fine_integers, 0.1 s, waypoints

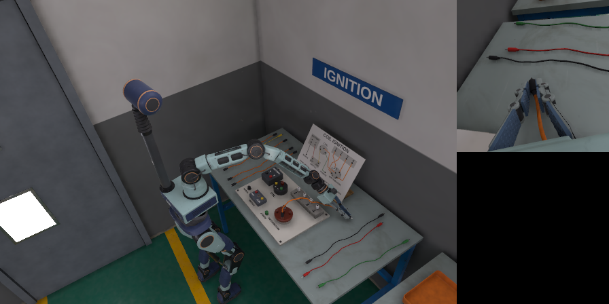R 605 -580 41, 21 -72 -66, -96 -28 -1, 14. Base. Camera -427 -1193 1518, 39 66 -65, 79 -60 -14
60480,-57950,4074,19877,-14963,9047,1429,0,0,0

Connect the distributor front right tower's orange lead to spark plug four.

56319,-53513,8074,18867,-19138,5595,0,-3,9,1
